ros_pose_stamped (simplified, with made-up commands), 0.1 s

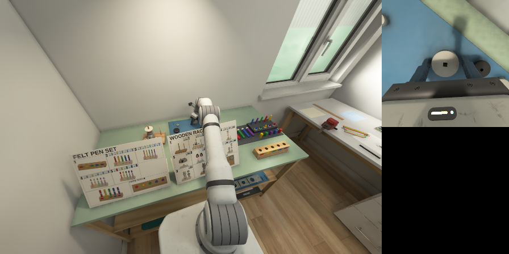R 811 -169 25, 19 14 -97, 59 -81 0, 68. Base. Camera 3 124 755, 70 -23 -68, -31 -95 0
pose: {position: {x: 0.8112, y: -0.1695, z: 0.0254}, orientation: {x: -0.943, y: -0.310, z: -0.115, w: 0.037}}
gripper: {position: 0.0682}
base: {forward: 0.0000, left: 0.0000, turn_left: 0.000}

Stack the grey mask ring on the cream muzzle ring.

pose: {position: {x: 0.8111, y: -0.1704, z: 0.0259}, orientation: {x: -0.943, y: -0.310, z: -0.115, w: 0.037}}
gripper: {position: 0.0482}
